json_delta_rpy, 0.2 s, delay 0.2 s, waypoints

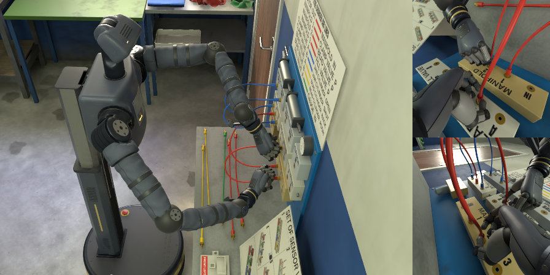R 651 -91 932, 80 46 -40, -5 70 71, 7, tips 17 31 106, 18 63 107, 6 43 74, -10 40 66, -22 39 59. L 661 -36 1045, 80 33 -50, -1 85 53, 10, tips 17 -29 106, 18 -65 108, 7 -43 74, -10 -40 66, -22 -39 59. Base. Camera 407 -1213 2197, -2 73 -68, 100 4 1

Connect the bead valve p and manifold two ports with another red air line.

{"right": {"position": {"x": 0.5, "y": 0.3, "z": 0.1}, "grip": 0.02, "thumb": {"thumb_x": 0.0, "thumb_y": 3.8, "thumb_z": 0.7}, "index": {"index_x": 0.9, "index_y": -4.6, "index_z": 0.7}, "middle": {"middle_x": 0.3, "middle_y": 0.3, "middle_z": 1.1}, "ring": {"ring_x": 0.0, "ring_y": 0.0, "ring_z": 0.9}, "little": {"little_x": 0.4, "little_y": 0.1, "little_z": 0.3}}, "left": {"position": {"x": -0.4, "y": 0.2, "z": 0.5}, "grip": 0.11, "thumb": {"thumb_x": 0.3, "thumb_y": 0.7, "thumb_z": -0.2}, "index": {"index_x": 0.0, "index_y": 0.1, "index_z": -0.2}, "middle": {"middle_x": -0.8, "middle_y": -0.1, "middle_z": 0.5}, "ring": {"ring_x": 0.0, "ring_y": 0.2, "ring_z": -0.2}, "little": {"little_x": 0.1, "little_y": -0.3, "little_z": -0.2}}, "base": {"forward": -0.2, "left": 0.0, "turn_left": 0.0}}
